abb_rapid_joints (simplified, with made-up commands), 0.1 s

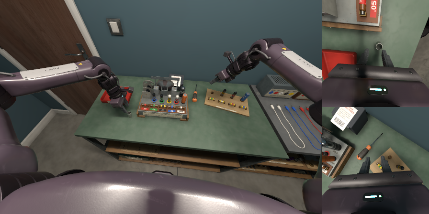R joints 91 41 -89 59 -65 9 72, 702 -269 166, 37 29 -88, 61 -79 0, 31. L joints 99 55 -110 98 -70 8 43, 497 263 79, 3 -14 -99, -100 -1 -2, 38. Torso joints 726. Base. Camera 131 8 609, 60 7 -80, 11 -99 0
T_ROB_R: MoveAbsJ [90.7,41.1,-88.7,58.6,-64.8,9.2,71.8], v10, fine, tool0;
T_ROB_R: g_MoveTo 31.2;
T_ROB_L: MoveAbsJ [98.7,55.5,-110.3,97.5,-69.6,8.0,42.9], v10, fine, tool0;
T_ROB_L: g_MoveTo 38.2;
Set_torso [726.4];
Set_base [0.0,0.0,0.0];

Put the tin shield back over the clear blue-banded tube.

T_ROB_R: MoveAbsJ [91.1,39.5,-90.2,48.2,-65.1,12.2,66.6], v500, fine, tool0;
T_ROB_L: MoveAbsJ [97.8,57.1,-109.4,99.3,-68.5,9.9,42.9], v150, fine, tool0;
